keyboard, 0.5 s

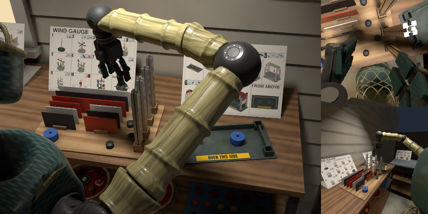R -181 729 1148, 10 99 10, 75 -1 -66, 70. Base. Camera 1040, -2 61 80, 100 3 0

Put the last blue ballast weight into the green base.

> a98 f69 w6
